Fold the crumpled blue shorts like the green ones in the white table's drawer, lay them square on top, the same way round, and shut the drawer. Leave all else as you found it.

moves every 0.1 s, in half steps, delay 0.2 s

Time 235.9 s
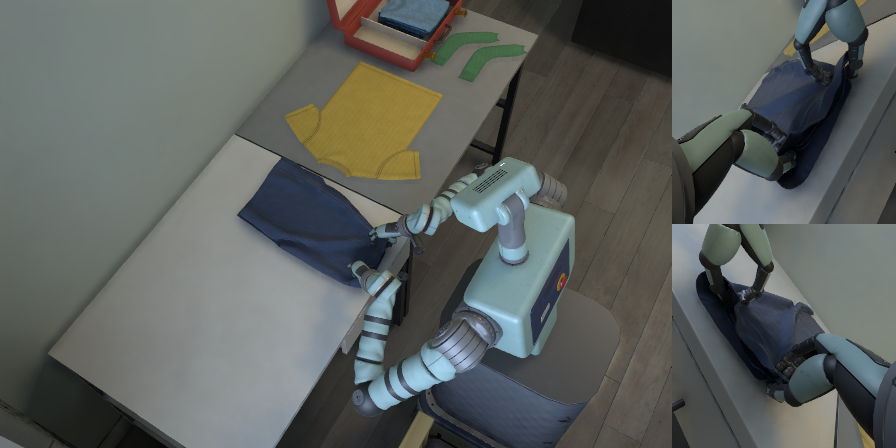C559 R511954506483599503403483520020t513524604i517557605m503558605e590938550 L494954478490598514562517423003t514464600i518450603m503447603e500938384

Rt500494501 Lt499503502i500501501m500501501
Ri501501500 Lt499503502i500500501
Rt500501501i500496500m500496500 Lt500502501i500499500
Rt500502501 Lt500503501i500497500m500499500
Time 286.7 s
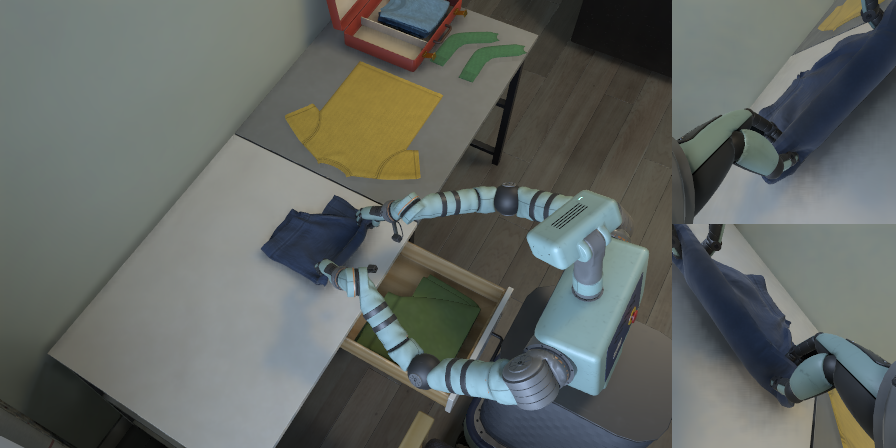C559 R499950518481598508409479536004t514534602i518550605m503551605e602921521 L471949477485598514573521435004t515466602i517448605m505449605e536933399

R508498468i499479490 L509496466
R508498468 L509496466
R508496468 L510498469
R508496468 L508498468
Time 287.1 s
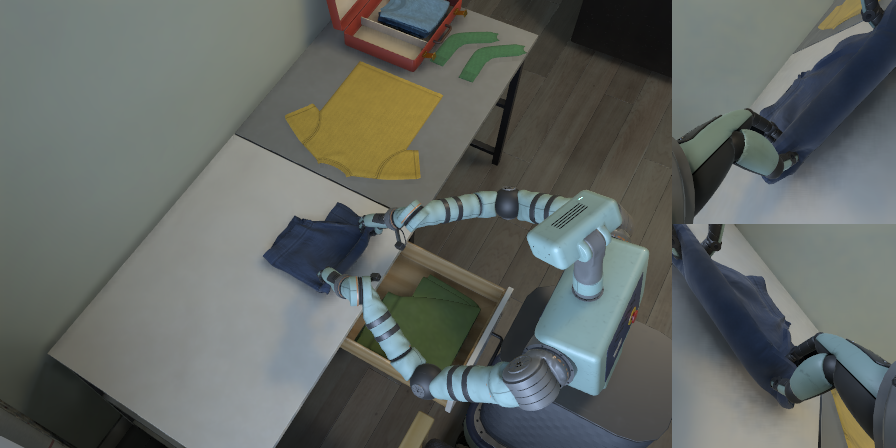C559 R501949511481598508409479536004t513534602i519550605m503551605e602923518 L473949469485598514573521435004t515466602i517449605m505449605e538937392

R506496472 L507496470
R505498478 L506496476
R505498482 L504496484
L504498493
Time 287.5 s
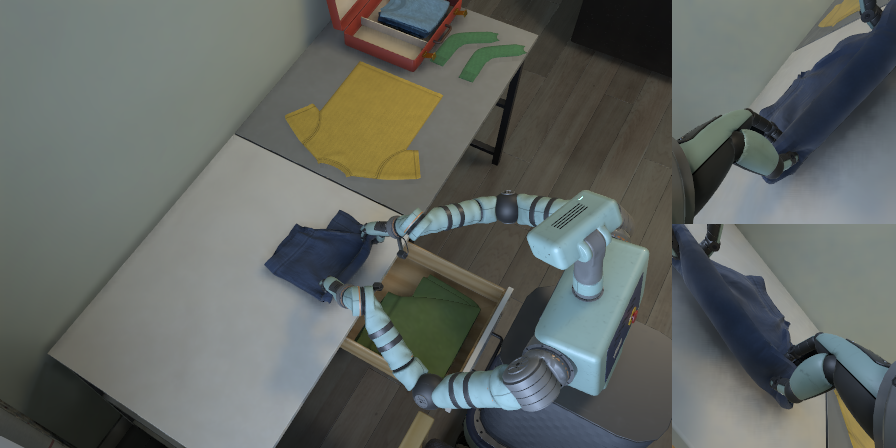C559 R502949504481598508409479536004t514534602i520549605m503551605e601925516 L474949463485598514573521435004t515466602i517449605m505449605e539940387

hold
hold
L503496499
hold
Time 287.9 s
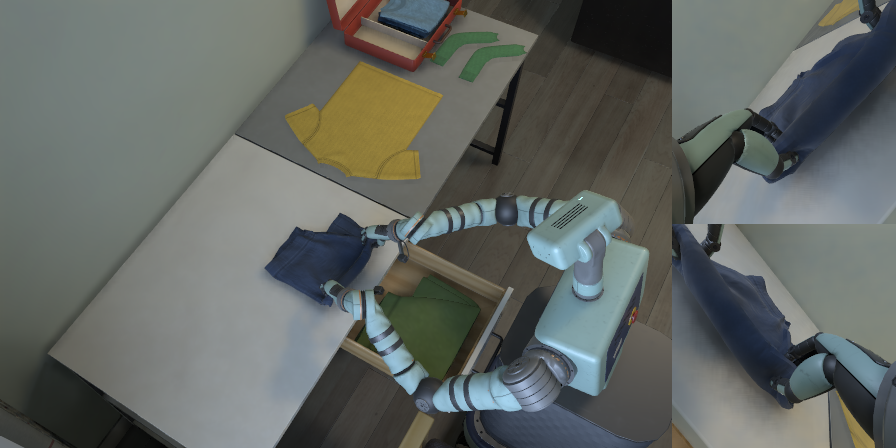C559 R502949503481598508409479536004t514534602i520549605m503551605e601925515 L474949461485598514573521435004t515466602i517449605m505449605e539940386

hold
R504498502 L503494499
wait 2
R503496499
B495500500
Rm501488494 B483500500
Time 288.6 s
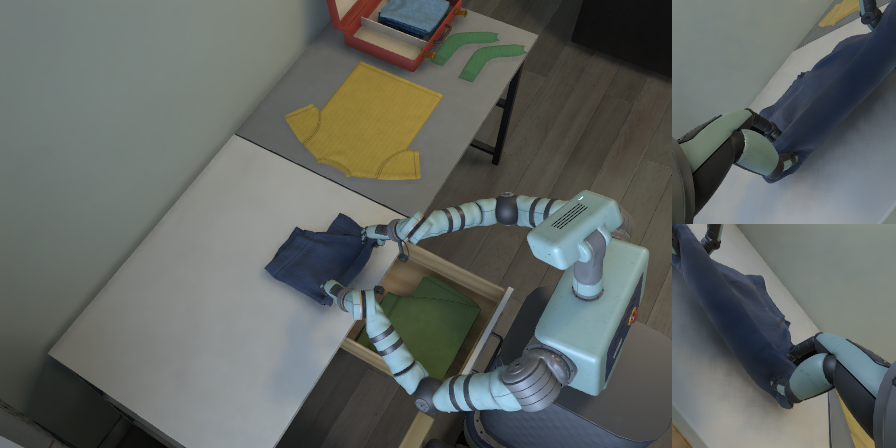C559 R503949503481598508409479536004t514534602i520549605m503551605e601925516 L474949461485598514573520435004t515466602i517449605m505449605e539940386

L505492496500500500500 B468500500
B456500500
Ri497480491 Lm499511496 B447500500
B443500500
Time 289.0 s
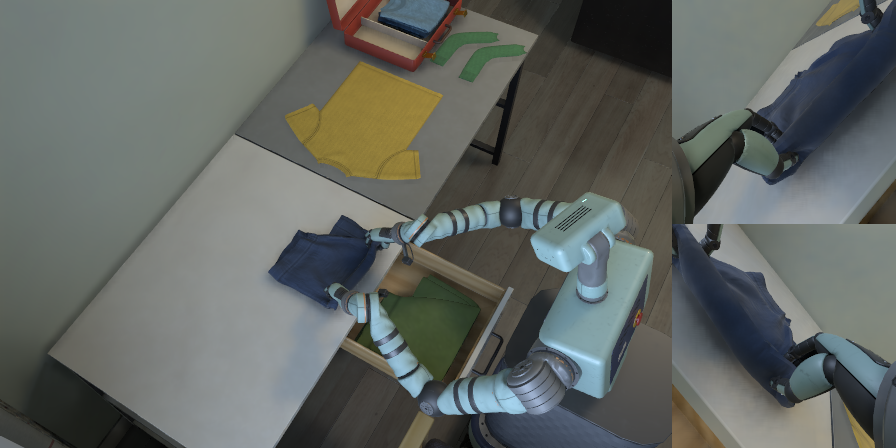C559 R510950498482598508409480537004t514533602i520549605m503551605e612926509 L482950457486598513574520435004t515466602i517449605m505449604e550940379

Li500521491 B444500499
Ri499479490 L499500502t502475487 B450500499
B459500500
Li501522490m501510495 B472500500
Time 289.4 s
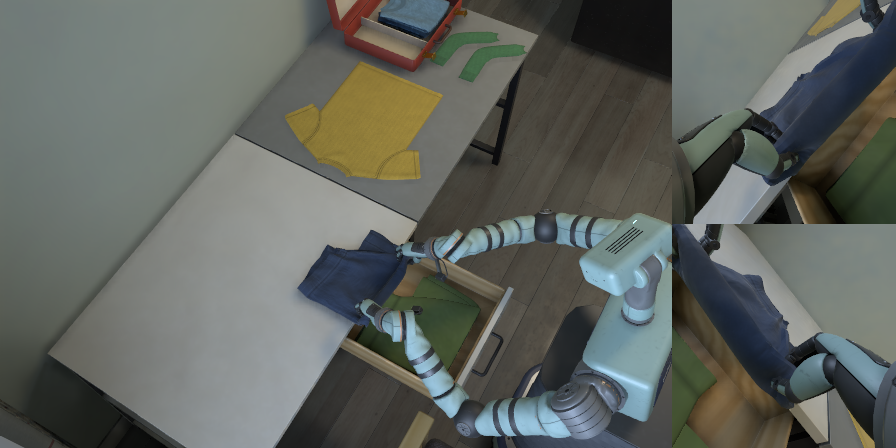C559 R532949485481598508409479537004t513534602i517550605m502551605e633925496 L504948443485598514573521435004t515466602i516449605m503450605e570940367

B487500500
Rt503527486 Lt502474486m501511495
hold
hold
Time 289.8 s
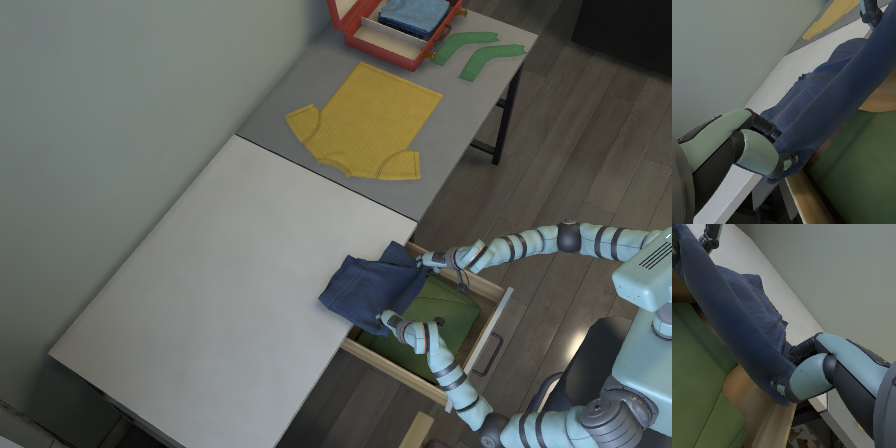C559 R541949479481598508409479537004t514533602i519549605m503551605e639925492 L513948438485598514573521435004t515466602i516449605m503451605e576939363

Rm501487494
hold
hold
hold
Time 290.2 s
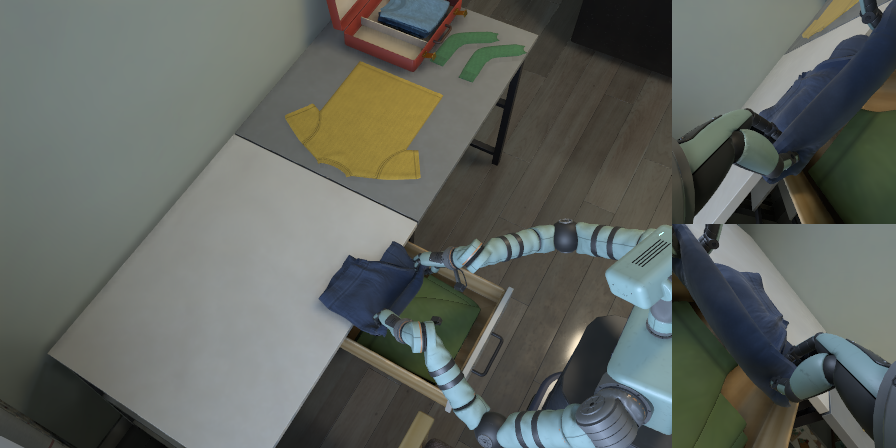C559 R540949480481598508409479537004t514533603i519549605m502551605e639925492 L512949438485598514573520435003t515466603i516449605m503451605e576940363

hold
hold
hold
R504502497501500503500 L504502497501500503500
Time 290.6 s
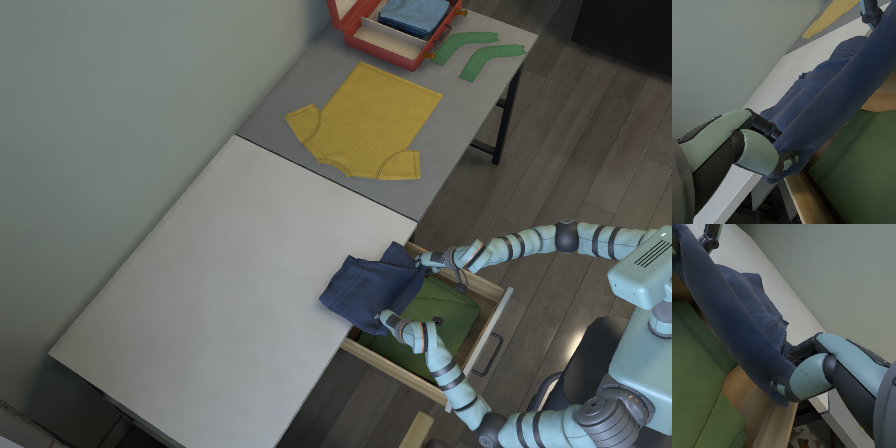C559 R540950480481598508409480537004t514533603i519549605m502550605e639925492 L512949438485598513573520435003t515466603i516449605m503451605e576940363

R504510497502500505500 L504510497503500504500
R505518498502500505500 L506518497506500506500
R506522497502498508500 L509524496507500508500
R508526493504498509500 L510526494507500508500
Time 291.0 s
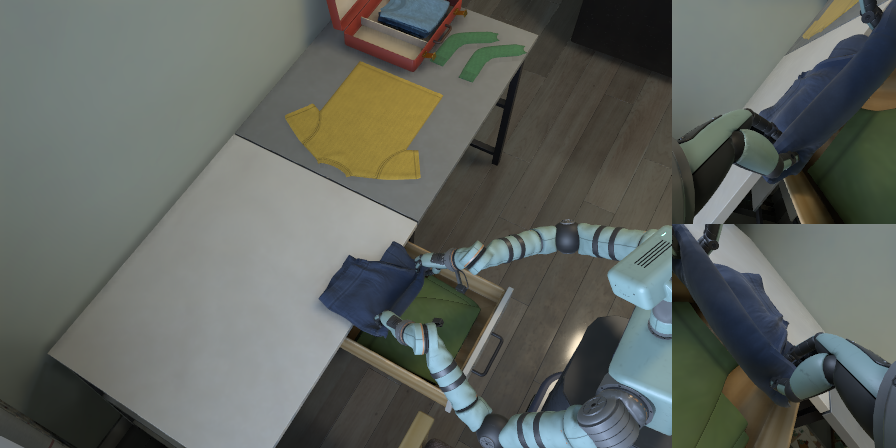C559 R540951480479597509410477536004t514533603i519549605m502550605e640927492 L512951438483597515573522435003t515466602i516449605m503451605e578942361

R510524494504500509500 L511526492507500508500
R513524493503500511500 L514526491505500507500
R513526493502500508500 L515526492505500507500
R515526492503500506500 L515524492506500506500
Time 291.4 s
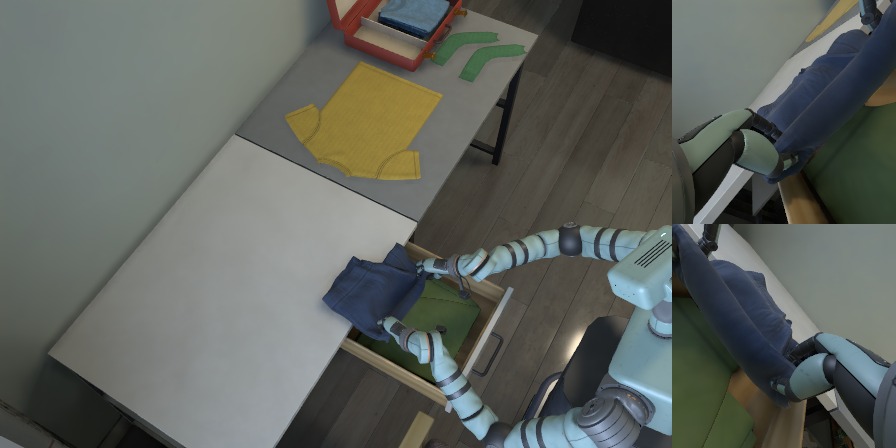C559 R541958479473595511411470535004t514534603i519549605m502550605e645932492 L514957437477595520571530437003t515466602i516449605m503451605e583946357

R518522492502500508500 L516522491504500505500
R519520490501500507500 L519520490504500505500
R522520489502500505500 L522518489504500505500
R523516487502500501500 L523516487502500501500
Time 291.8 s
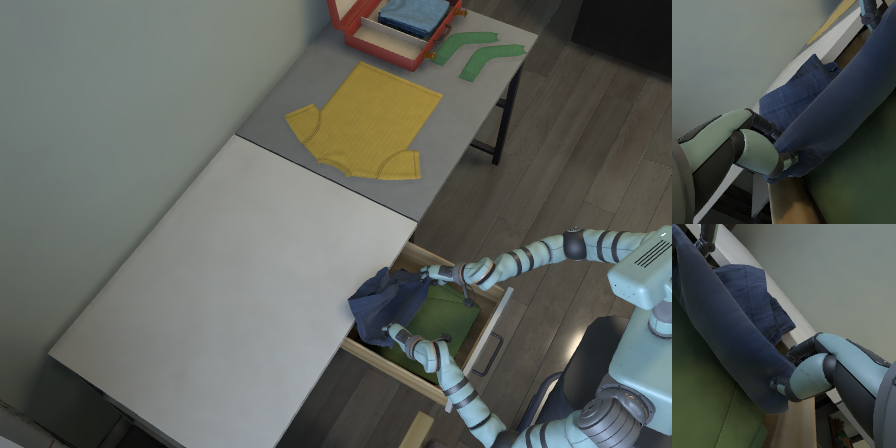C559 R544963477468594513413465535004t514534603i519549605m502551606e648936491 L516963435474594523570534438003t515466602i516448605m503451605e587949354

R524512485498500495500 L524514485497500496500
R525510486497500494500e508504502 L524510485496500495500
R526510485497500494500 L525508484494500494500
R526508485498500492500 L526506485494500494500
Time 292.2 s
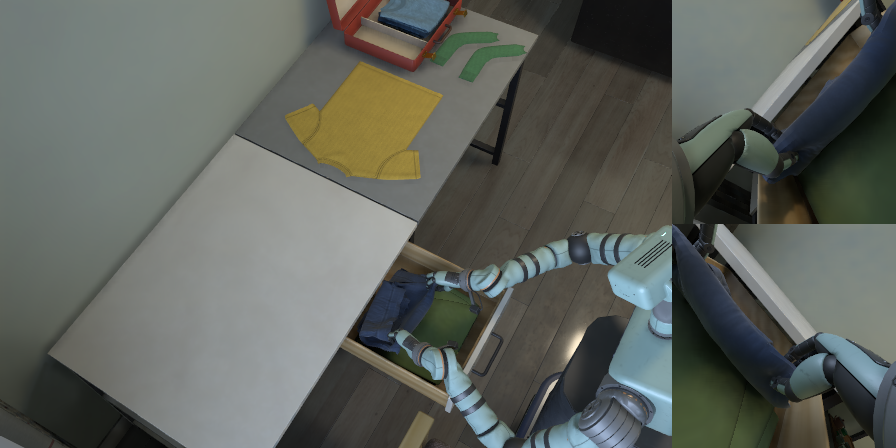C559 R549968474468594513413466535004t514534603i519550605m502551606e652940491 L521968432474594523570535438003t515466602i516448605m503451605e592952350

R526506485498500492500 L526506485495500493500
R526504485498500492500 L526504485495500493500
R527502483497498494500 L527504483494500494500
R527502483497500494500 L527502483496500495500
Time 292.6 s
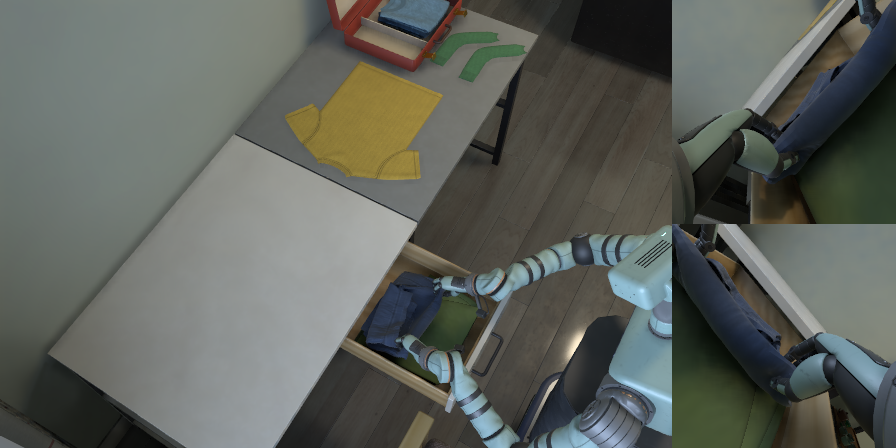C559 R554970471473596511411470535004t514534603i519550605m502550606e654941490 L526970429478595520572530437003t515466602i516448605m503451605e594953348

R526502485498500492500 L528500486496500495500
R526502485498500492500 L526502485494500494500
R528502486497500494500 L526502485495500493500
R529502484497500494500e509506500 L529500484495500493500
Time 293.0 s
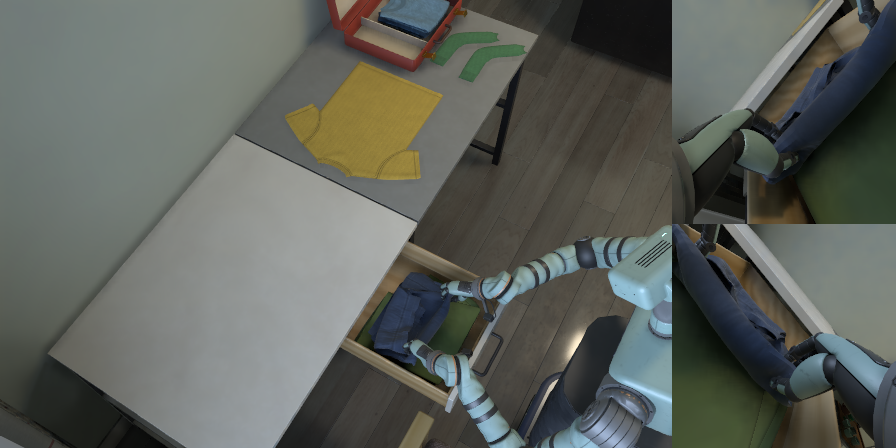C559 R560971467478597509409477536004t514533603i519549605m502550605e658944488 L533971425482597516573524436004t515466603i516449605m503451605e598955345

R529502484498500492500t503528485 L529500484494500494500
R526500485498500492500 L526500485496500495500
R526498485497500494500 L526500485496500495500
R523498487498500495500 L523498487496500495500
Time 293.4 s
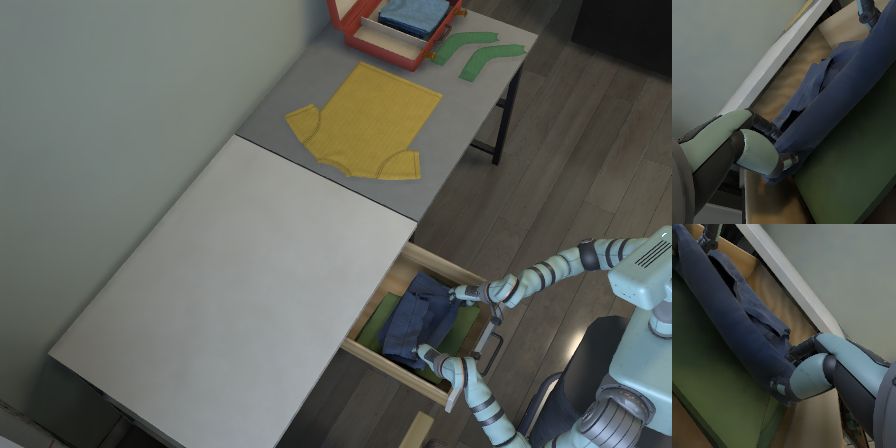C559 R566973464484598506408482536004t514533603i519549605m502550605e660946487 L539972422487598512574518435004t515466603i516449605m503451605e602956343

R516498491 L516496491497500496500
R509496496499500497500
R504496497 L503496499498500499500
L503496499
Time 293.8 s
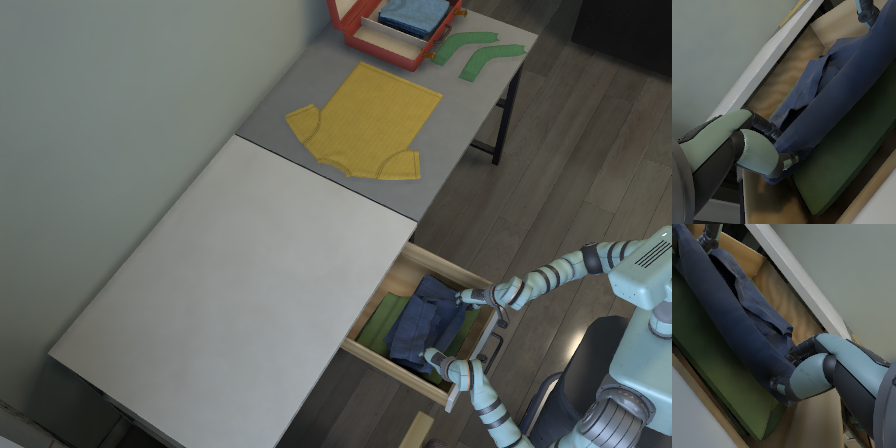C559 R570973461487599505408486536004t514533603i519549605m502550605e662948486 L542973419489599510574514434004t515466603i516449605m503451605e603957342

hold
hold
hold
hold
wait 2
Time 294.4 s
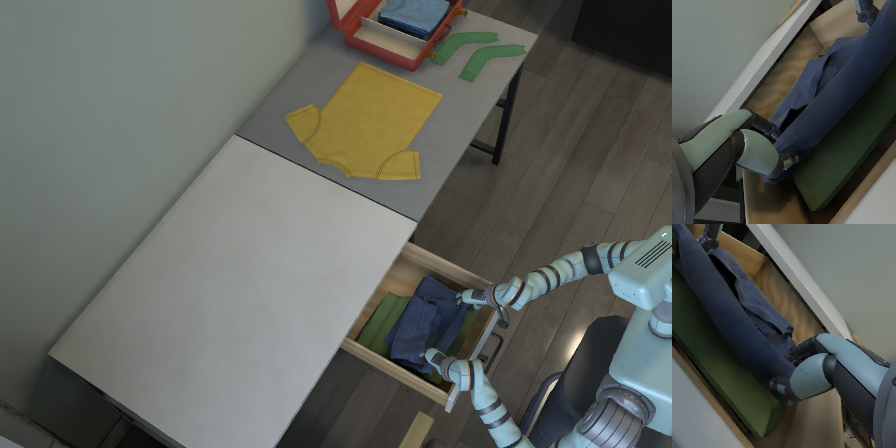C559 R570973461487599505408486536004t514533603i519549605m502550605e661948486 L543973419490599509574514434004t515466603i516449605m503451605e603957342

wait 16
R499490502 L499490502502500501500
R496482503501500503500 L496484503
R493476505 L494476503501500503500
R489470508501500503500 L492470507503500504500
R486468509503500504500i497479490 L489468508
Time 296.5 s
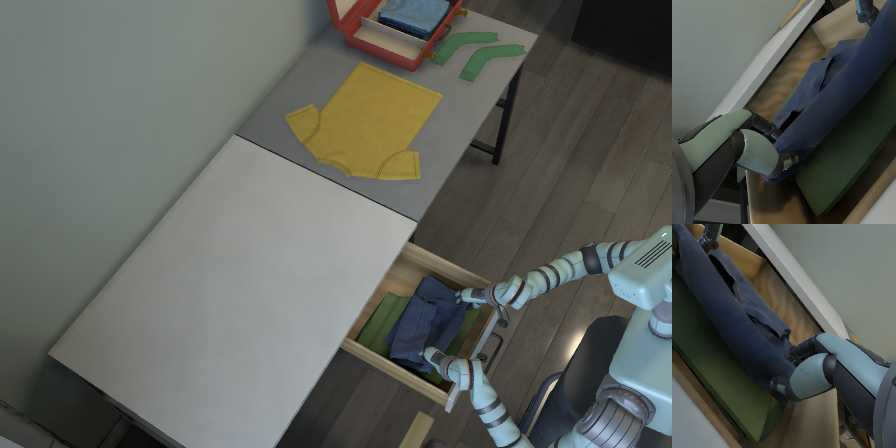C559 R569970462486599505408485536004t514533603i519549605m502550605e660947486 L541970420489599510574515434004t515466603i516449605m503451605e602957343

R486470509502500505500 L486470509504500502500
R486470509 L486470509503500504500
R485470510503500504500 L486468509503500504500
R485472510503500504500e484482512 L486470509503500504500
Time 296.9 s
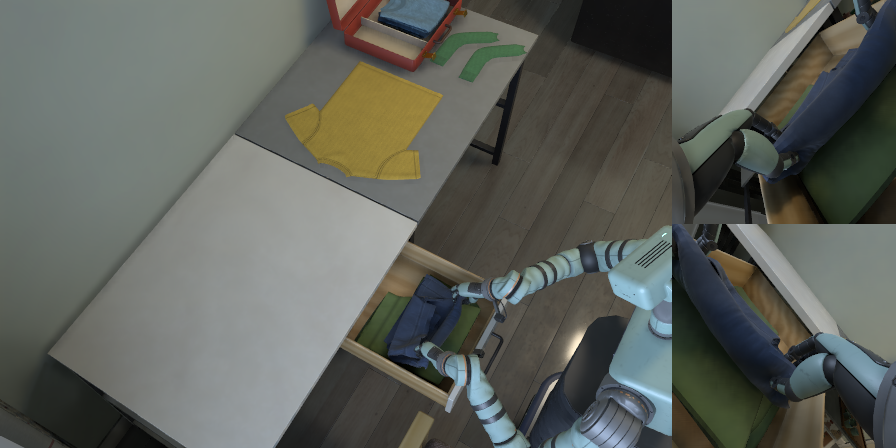C559 R566964464483598506408482536004t514533603i520549605m502550605e657945487 L538964422487598512573518435003t515466603i516449605m503451605e599955346

R484472512502500505500 L485472510503500504500
R484472512m502487494 L483472511503500504500
R483472511501500503500 L480472512503500504500
R480474512503500504500 L480474512
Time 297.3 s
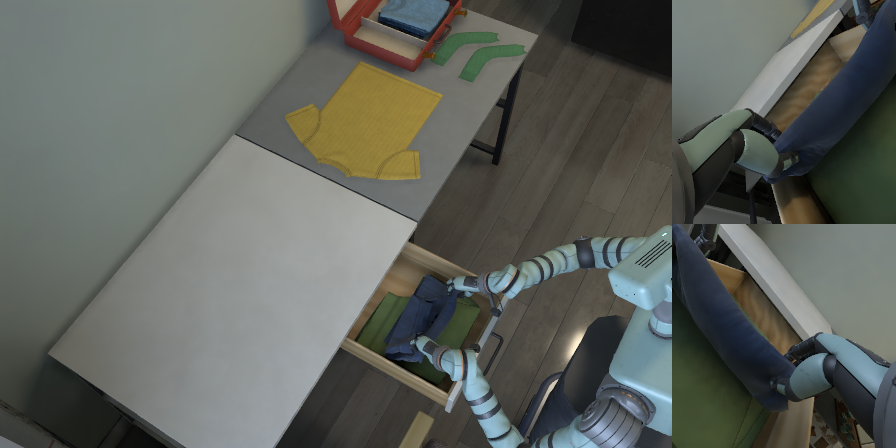C559 R562958466481598508409479536004t514533603i520549605m502551606e654942489 L534958424484598514573521435003t515466603i516449605m503451605e595953348

R482476513t503528485 L480474512504500502500
R482476513500500504500 L480476512503500504500
R480476512502500505500 L482476513503500504500i500523490
R480476512 L482476513503500504500
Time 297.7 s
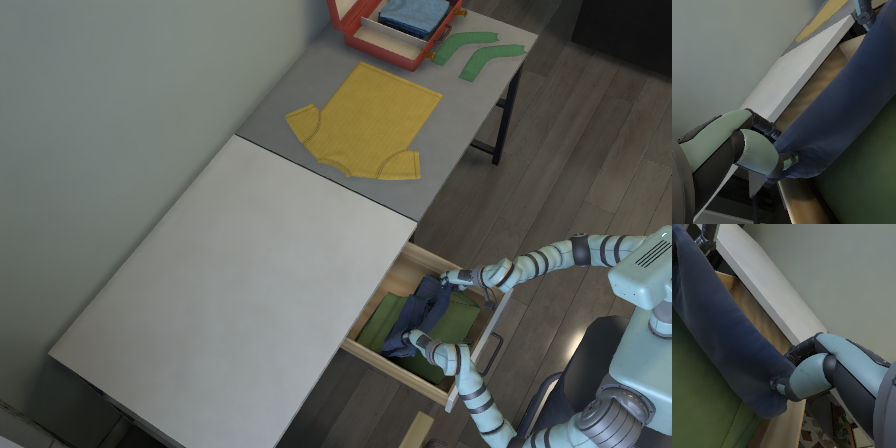C559 R557954469478597508410477536004t514534603i520549605m503551606e651939489 L529954427483597515573523435003t515466603i516449605m503451605e590951352

R482478513501500503500 L480476512503500504500
R479476514 L479476514t501473485m501511494
R479478514503500504500 L479478514503498504500
R479478514 L479478514
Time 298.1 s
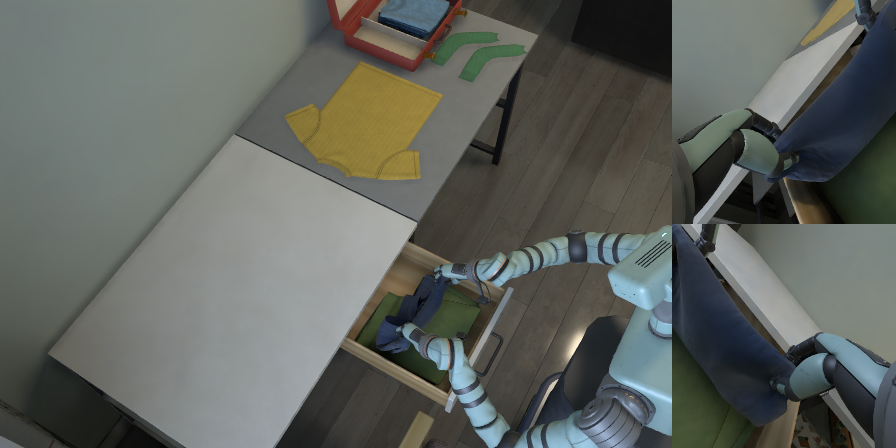C559 R552949472477597509410475536004t514534603i520549605m503551606e647936490 L524949430481597517572525435003t516466603i518449606m503451605e586948355

R481480515501500503500 L480480512504500502500
R484482512500500504500 L484482509
R489488508 L489486508501500503500
R495490504 L495490504
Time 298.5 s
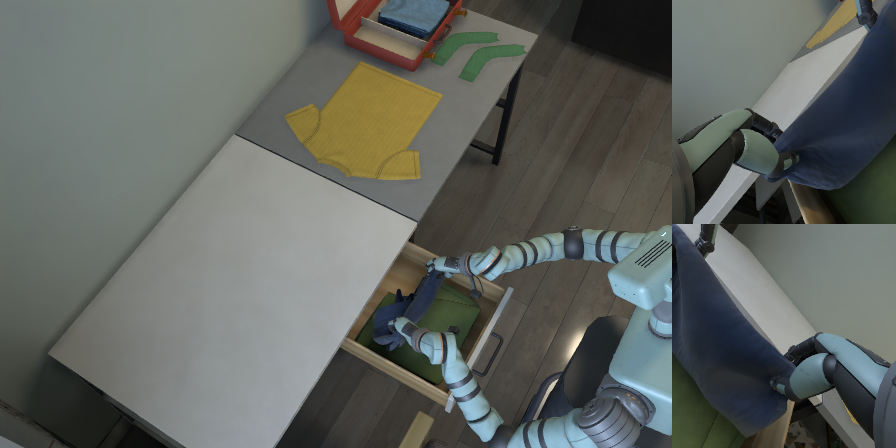C559 R547946475475596510411473536004t514534603i520549605m503551606e644932491 L520946433480596519572527436003t516466603i518449606m503451605e583946358

hold
R503496499
hold
hold
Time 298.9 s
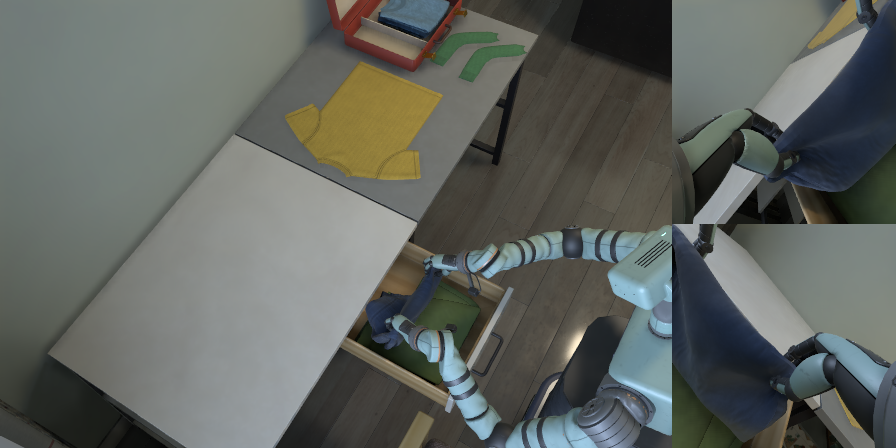C559 R546945476474596510411472536004t514534603i520549605m503551606e644932491 L519945434479596518572528436003t516466603i518449606m503451605e582945358

hold
hold
hold
L502488501
R502494501 L499482502
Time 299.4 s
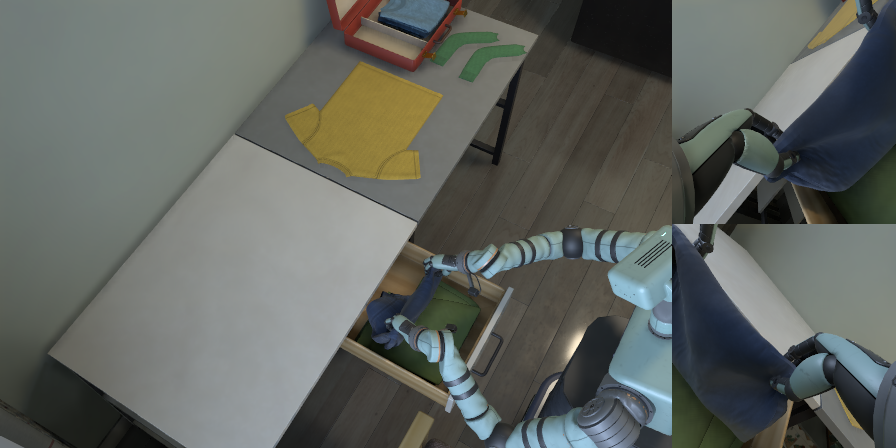C559 R546945476474596510411472536004t514534603i520549605m503551606e644932491 L519945434479596518572528436003t516466603i518449606m503451605e582945358

R500492500 L499476502
R498492499 L498472504
R498492499500498500500 L498468504
R500490500 L498468504
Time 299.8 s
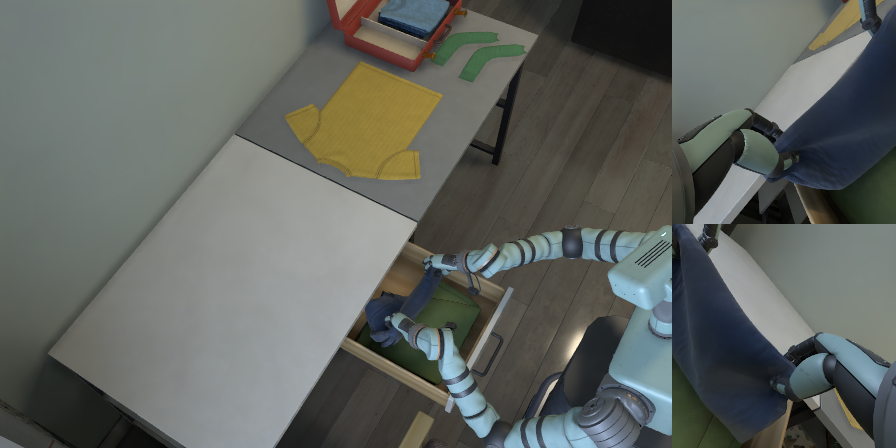C559 R545944476474596510411472536004t514534603i520549605m503551606e643931491 L518941435479596519572528437003t516466603i518449606m503451605e580944360

R500490500 L498468504
R500492500 L498470504
R500492500 L498474504
Re494490506 L499480502
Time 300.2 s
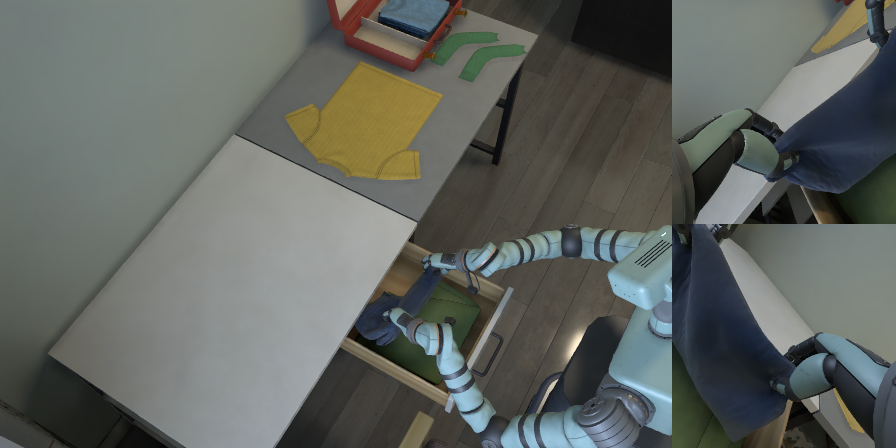C559 R545943476474596510411472535004t514534603i520549605m503551606e643931491 L517935435479596518572528436003t516466603i518449606m503451605e578941362

L500488500500500500500m501511495
R502494501
L503494499
hold
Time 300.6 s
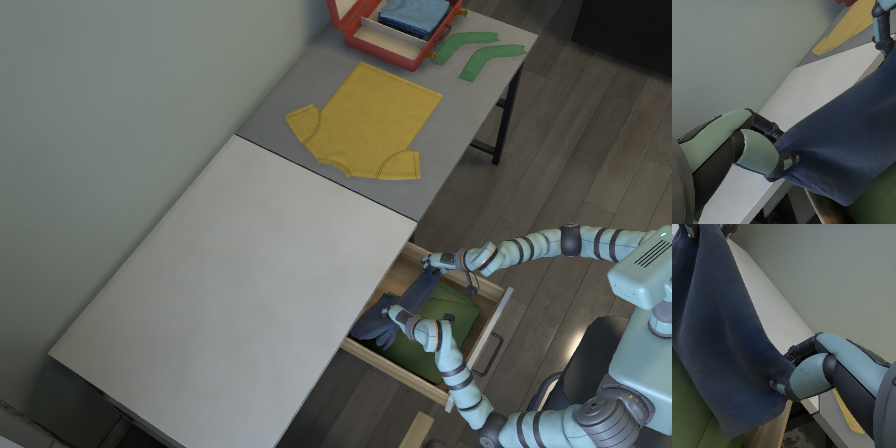C559 R544943476474596510410472535004t514534603i520549605m503551606e642930492 L516934436479596518572528436003t517466603i518449606m504451605e577940363

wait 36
R504498500 L506500497
R507500499 L508508493
R508502498 L511516492
R511502497501500498500 L515522490
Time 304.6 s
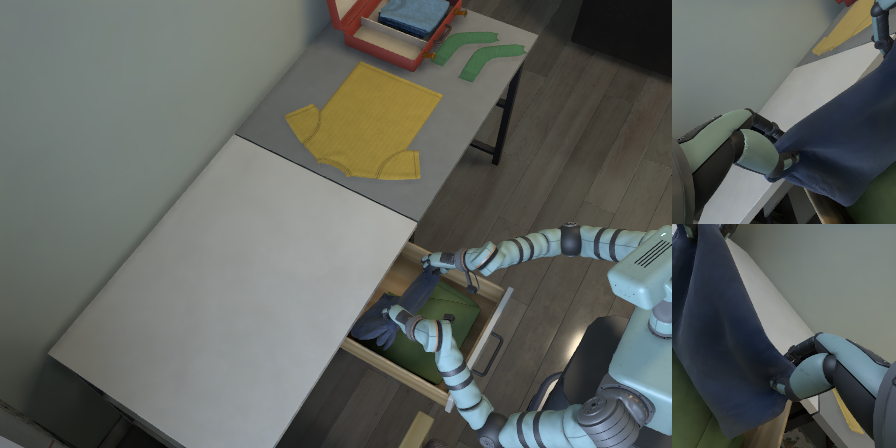C559 R544943476474596510411472535004t514534603i520549605m503551606e643930492 L517934435479596518572528436003t517466603i518449606m504451605e578941362

R514504496 L516524491501502498500
R514506494 L517524489
R515508492 L519524490
R516508491 L519524490i498523489
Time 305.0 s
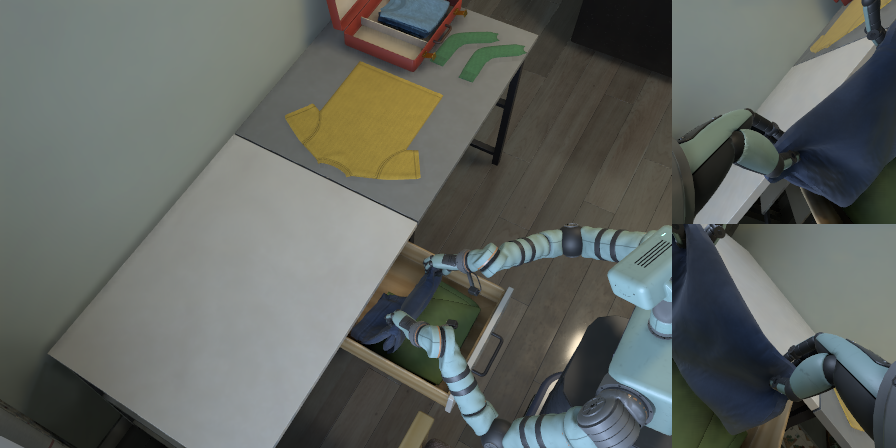C559 R547945476475596510410473535004t514534603i520549605m503551606e644932492 L519940433480596519572528436003t517466603i518449606m504451605e581944359

R518510492 L520522488498500499500
R519512490499502497500 L522520489497500496500
R522512489 L523520487
R523514487499500497500 L523518487498500499500
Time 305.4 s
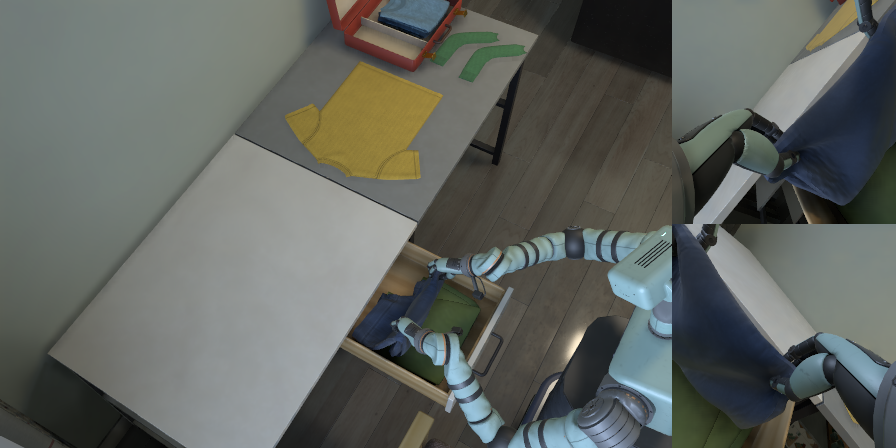C559 R550948474475596510410473535004t514534603i520549605m503551606e647934491 L523946431480596518572527436003t517466603i518449606m504452605e585948356

R524516485 L523518487496500498500
R523516487499500497500 L523518487
R524516488498500495500 L523518487497500496500
R524516485 L523518487
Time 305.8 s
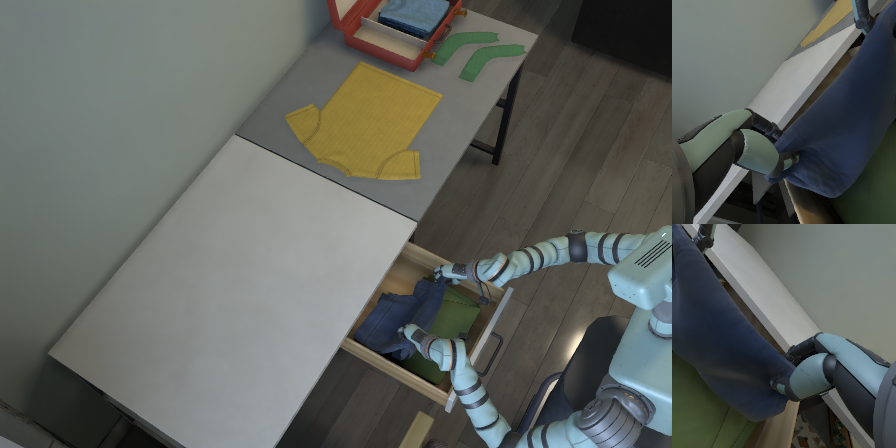C559 R554952471477597510410475536004t514534603i520549605m503551606e650938490 L528951428482597516572524435003t517466603i518449606m504452605e589951352

R524518485499500497500 L523518487497500496500
R523518487497500496500 L523518487
R523518487 L520516488496500498500
R523518487499500497500e512508502 L520518488
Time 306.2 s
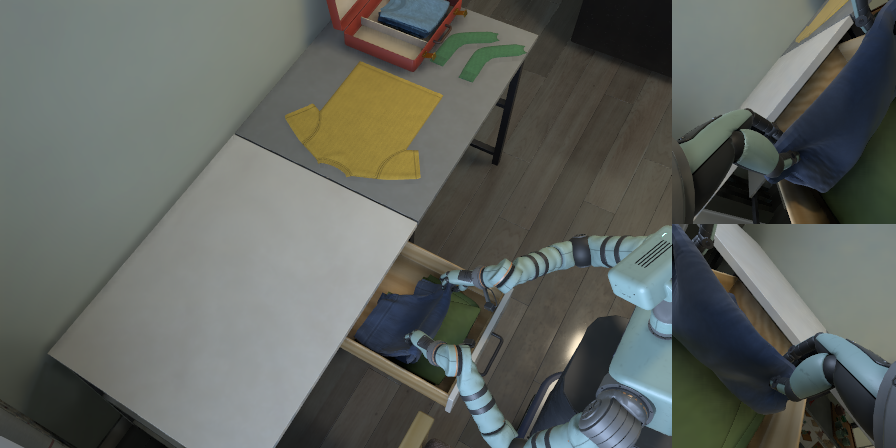C559 R559956468480598509409478536004t514534603i520549605m503551606e653942488 L533956425484598515573521435003t517466603i518449606m504452605e593953349

R522520489500500496500 L522518489497500496500
R522520489498500495500 L520520488
R520520488 L520522488497500496500
R520522488499500497500 L519522490
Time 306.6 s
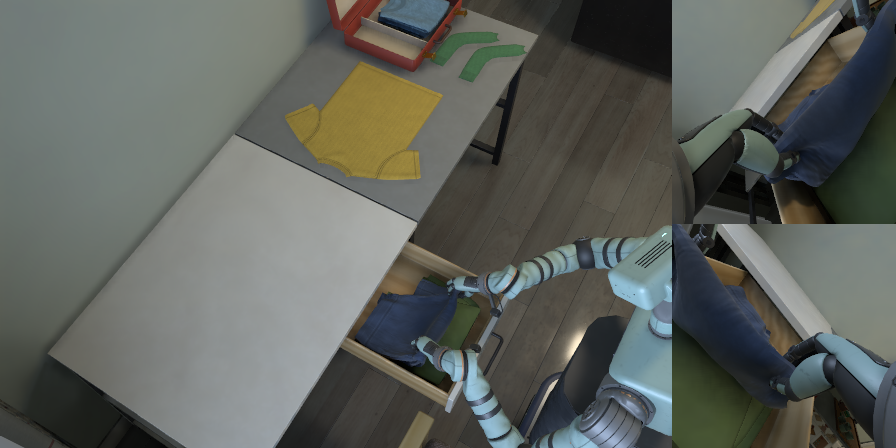C559 R564961465483598508409481536004t514534603i520549605m503551606e656944488 L537961423486598513573519435003t517466603i518449606m504452605e597955346

R519524490497500496500 L518522492496500498500
R518524492497498496500 L516524491496500498500
R516524491499498497500 L516524491497500496500
R516524491499500497500 L516524491
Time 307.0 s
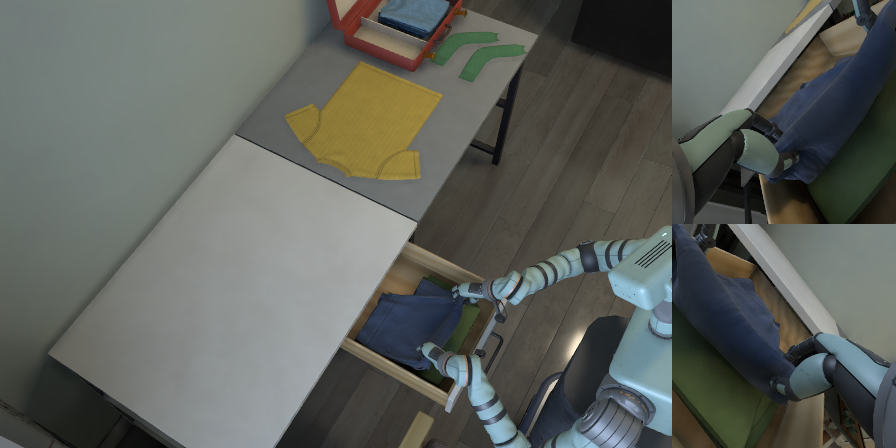C559 R568967463485599506408484537004t514533603i520549605m503551606e660946487 L541967420488599511574516434003t517466603i518449606m504452605e601956344

R513520493 L513518493499500497500
R509512496499500497500 L509512496
R505506498 L505506498
Lt501472485
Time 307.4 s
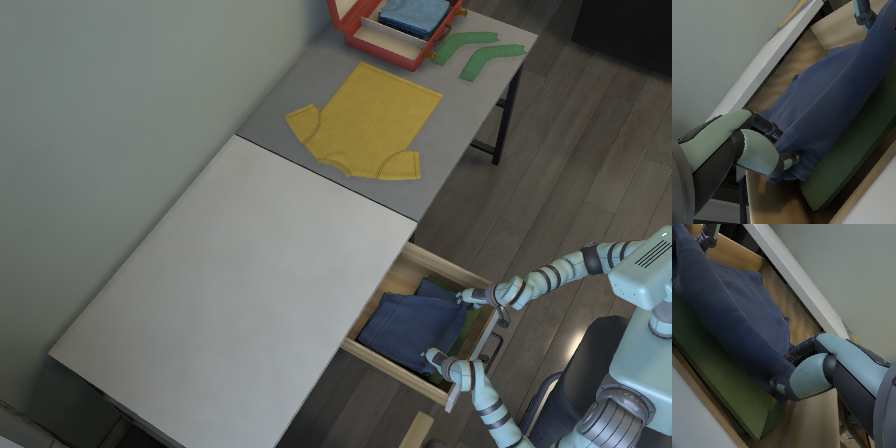C559 R571972461487599506408486536004t514533603i520549605m503551606e662948486 L543972419490599510574514434003t517466603i518449606m504452605e604957342

hold
Lm500511494
hold
R503496499
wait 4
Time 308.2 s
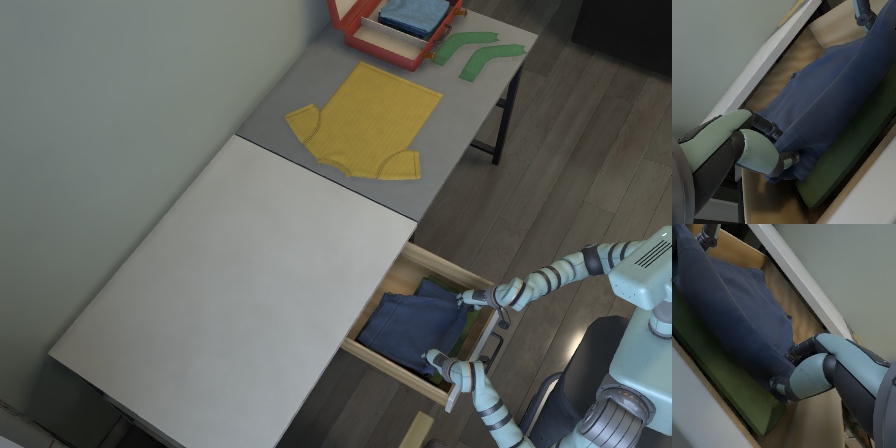C559 R571973461487599505408486536004t514533603i520549605m503551606e662948485 L544973419490599510574514434003t517466603i518449606m504452605e604957341

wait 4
R503500499 L504502497
R501504498t503528485 L504508497
Rt501518491i497487494m500493496 Lt499482491i499515493m500505497
R503498499t499498499i498502499m500504499 L501500498t497502499i500500498m500494499
R503498499t499484501i498512500m500512499 Lt496516501i500489500m500487500
Rt499482502i499514500m501512500 Lt496519501i501488500m500486500
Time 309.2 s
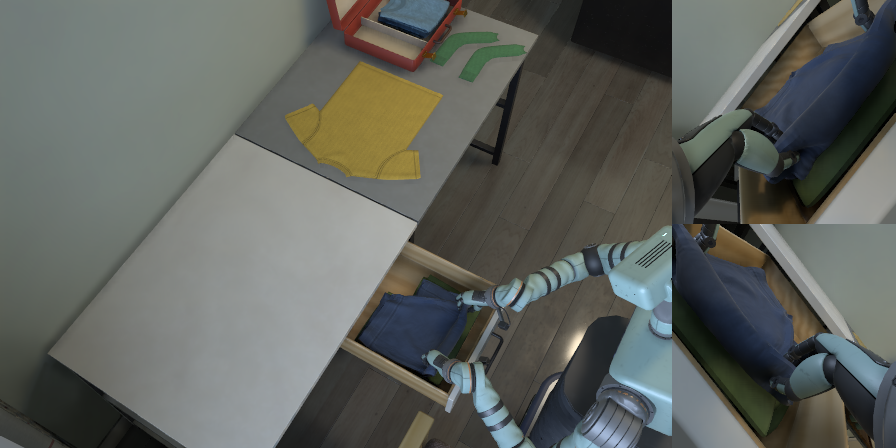C559 R571974461487599506408486536005t514533603i519550605m503551606e662948485 L544974418490599510574514434004t516467603i517449605m503451605e605957341

Rt500482501i499512500m500509500 Lt497518501i501488500
Rt500493500i500505500m500503500 Lt498513500i500495500m500496500
Rt500499500i500501500 Lt500503500i500499500
Ri500499500 Lt500497500i500501500
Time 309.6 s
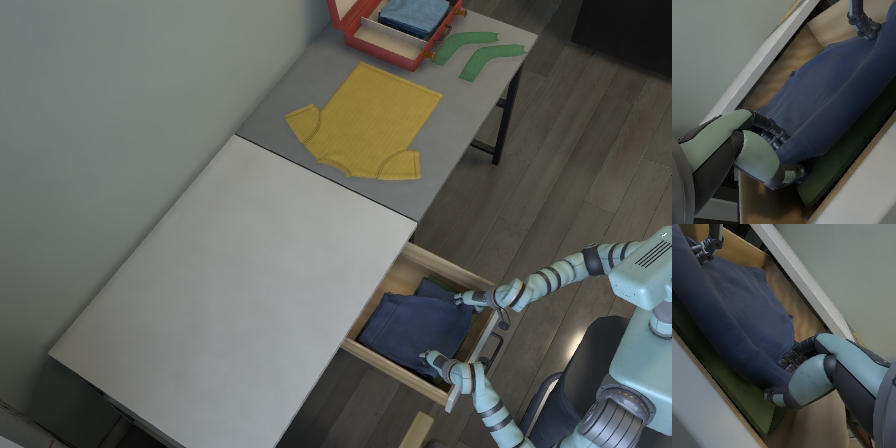C559 R571974461488599505408486536036t513514605i517564605m503563605e662948485 L544974418490599510574514434037t512486604i518436605m503437605e605957341

hold
Lt501492500i500503500m500501500
Lt501489499i500506500m500503500
Lt501488498i500507499m500504499
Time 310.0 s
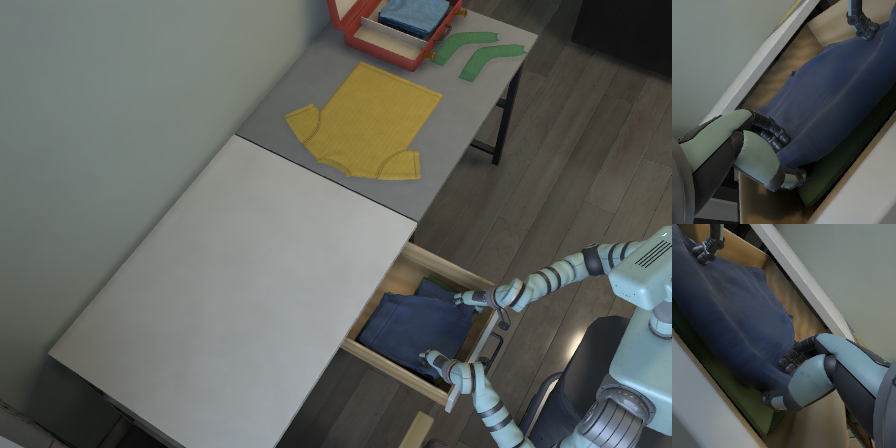C559 R571974461488599505408486536036t513515605i517564605m503563605e662948485 L544974418490599510574514434037t512486604i518436605m503437605e605957341

Lt500493499m500504500
Lt500498500
Lt500501500i500500501
Lt500501500m500501500
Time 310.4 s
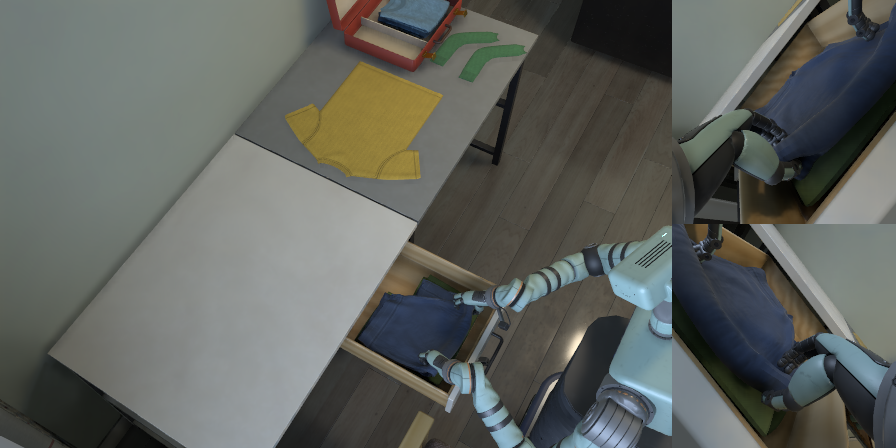C559 R571974461488599505408486536036t513515605i517564605m503563605e662948485 L544974418490599510574514434021t513475603i518443604m503441605e605957341

R503492499 L503494499t500502500
R503486499 L504486500498500499500t500502501m500501500
R504478497498500499500e492494502 L505476498
R506466497497500496500e490494502 L506466497496500498500
R509460496e490496497 L508460498496500498500
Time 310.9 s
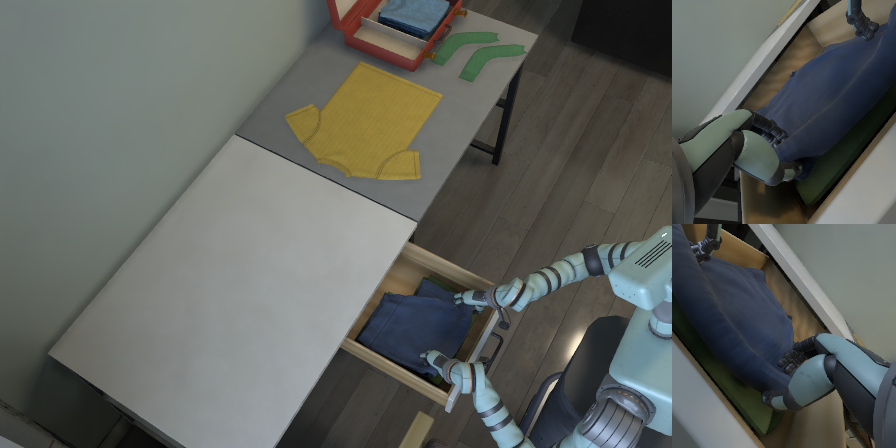C559 R571972460488599505408487536036t513515605i517563605m503563605e662948485 L544972418491599509574513434024t513478604i518442605m503442605e604957341

R509460496 L511460497m500501500
R511460497 L512462495
R511460497 L512462495t500502500i500498500m500498500
R514460496 L514464496499500502500t500506500i500494500m500494500
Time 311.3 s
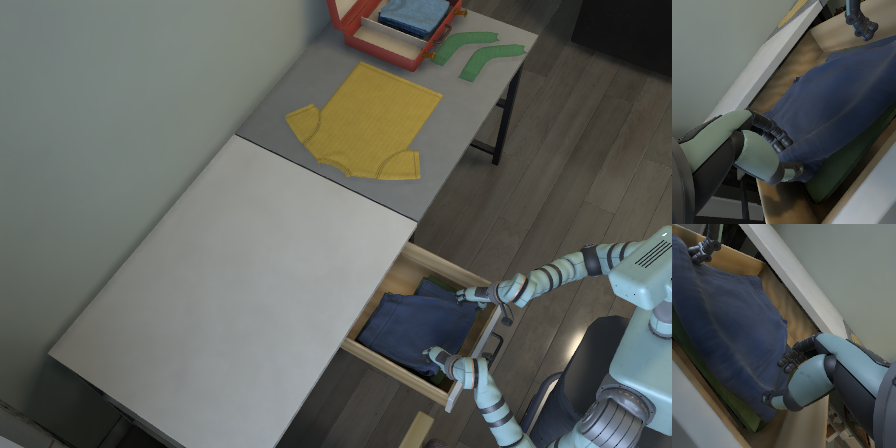C559 R573965460489599504408488536036t513515605i517563605m503563605e660948484 L546965417492599508574511434023t513479604i518442605m503443605e603957344

R513466498501500503500 L514472496501500503500
R507482499 L508484498
hold
hold
